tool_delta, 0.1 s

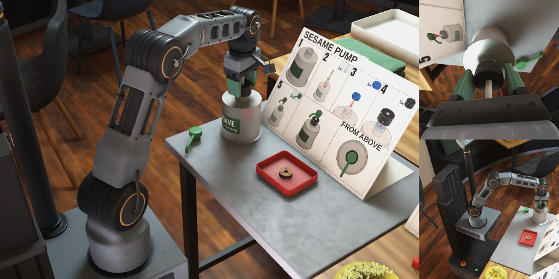R 81 727 1215, 2 100 0, -64 1 -77, 58. Base. Camera 885, -1 60 80, 100 1 0

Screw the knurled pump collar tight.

R500500500499499486500 B500500500
